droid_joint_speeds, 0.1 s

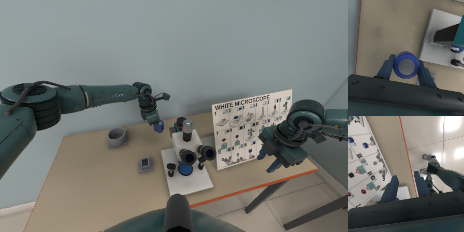R joints 97 70 -110 121 -95 77 -54, 371 -297 184, 0 1 -100, -96 -27 0, 37. L joints 86 18 -109 60 -74 59 -37, 588 86 126, 6 -24 -97, -96 -27 0, 49. Torso joints 458. Base. Camera 113 2 613, 75 2 -66, 2 -100 0

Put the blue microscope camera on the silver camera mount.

[0.00, 0.00, 0.00, -0.01, 0.00, 0.00, 0.00, 0.67, 0.43, 0.02, 0.12, 0.40, 0.05, 0.31, 0.41, 0.65, 0.000, 0.000, 0.000, 0.00]
